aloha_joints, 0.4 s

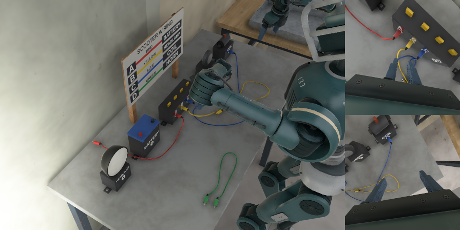R joints 132 88 -118 123 -91 94 -125, 370 -400 221, 20 -8 -98, -36 -93 0, 88. L joints 104 9 -119 97 -98 69 -65, 479 29 86, 32 15 -94, 43 -90 0, 26. Torso joints 425. Base. Camera 35 968 1133, 36 -58 -73, -85 -52 0
[1.822, 0.154, -2.082, 1.686, -1.716, 1.212, -1.128, 0.23, 2.303, 1.533, -2.052, 2.142, -1.591, 1.646, -2.184, 0.80, 0.425, 0.000, 0.000, 0.000]

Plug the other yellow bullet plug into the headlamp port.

[1.810, 0.052, -2.061, 1.672, -1.658, 1.332, -0.786, 0.23, 2.303, 1.533, -2.052, 2.142, -1.591, 1.646, -2.184, 0.80, 0.425, 0.000, 0.000, 0.000]
